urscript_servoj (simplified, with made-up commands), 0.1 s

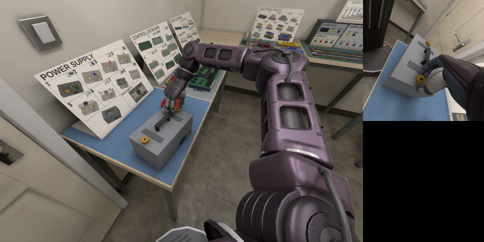R joints 110 54 -115 78 141 -81 -88, 483 -238 129, 0 1 -100, -25 97 1, 25, tips 13 20 104, 20 58 105, 5 58 105, -9 34 56, -18 33 50. Torso joints 600. Base. Head -31 46. Camera 120 -44 482, 60 -36 -72, -51 -86 0
servoj([1.9182, 0.9367, -2.0089, 1.3619, 2.4570, -1.4172, -1.5435])
rq_move(176)
set_thumb([0.013, 0.020, 0.104])
set_index([0.020, 0.058, 0.105])
set_middle([0.005, 0.058, 0.105])
set_ring([-0.009, 0.034, 0.056])
set_little([-0.018, 0.033, 0.050])
set_torso([0.600])
set_base([0.000, 0.000, 0.0000])
set_head([-0.5375, 0.7979])

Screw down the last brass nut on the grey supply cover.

servoj([1.9217, 0.9399, -2.0103, 1.3687, 2.4506, -1.4081, -1.5288])
rq_move(203)
set_thumb([0.013, 0.024, 0.104])
set_index([0.020, 0.053, 0.105])
set_middle([0.005, 0.054, 0.105])
set_little([-0.018, 0.032, 0.049])
set_base([0.000, 0.000, 0.0003])
